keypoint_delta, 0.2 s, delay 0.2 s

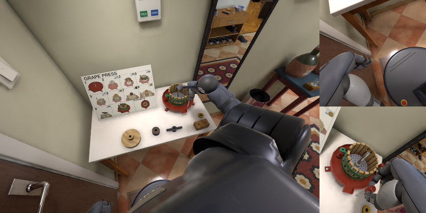R 155 534 460, 0 100 0, -7 0 100, 3, tips 15 34 124, 17 59 125, 7 44 63, -10 41 57, -22 41 51. L -216 682 -58, 37 87 -32, 45 -47 -76, 96, tips 15 12 123, 21 -106 124, 4 -106 125, -13 -107 122, -28 -104 102. Base. Head -39 53. Camera 742, -2 80 60, 100 2 0

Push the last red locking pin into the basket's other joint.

R433475563500501506497501497t501515495i502485494m500501499r499502498l500501499 L500500500500500499500500499i500500500m500500500l500500500 B500500500
